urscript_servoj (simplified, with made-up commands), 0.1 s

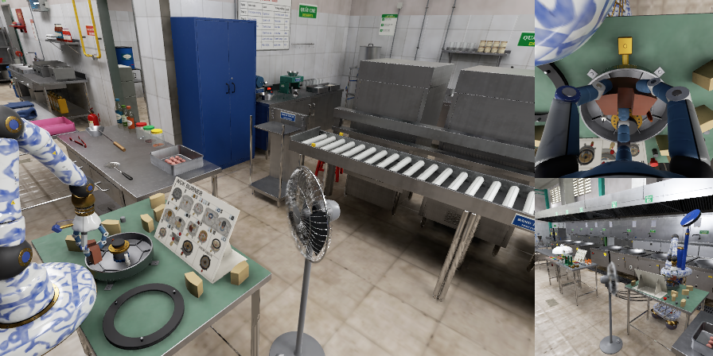R joints -58 14 -11 138 11 35 -34, 235 218 137, -11 -3 -99, 31 95 -6, 43, tips 0 -28 146, 24 15 146, -29 17 147. Torso joints 594. Base. Camera 275 -875 880, 50 74 -44, 84 -55 3
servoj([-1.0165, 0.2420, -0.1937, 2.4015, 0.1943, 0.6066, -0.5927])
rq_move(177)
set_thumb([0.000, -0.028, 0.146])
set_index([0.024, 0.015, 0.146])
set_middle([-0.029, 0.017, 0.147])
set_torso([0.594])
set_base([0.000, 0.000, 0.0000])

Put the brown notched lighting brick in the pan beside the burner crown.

servoj([-0.9987, 0.2755, -0.1594, 2.3988, 0.2119, 0.5769, -0.6205])
rq_move(204)
set_thumb([-0.001, -0.022, 0.144])
set_index([0.018, 0.016, 0.144])
set_middle([-0.015, 0.007, 0.141])
set_base([0.000, 0.000, 0.0001])
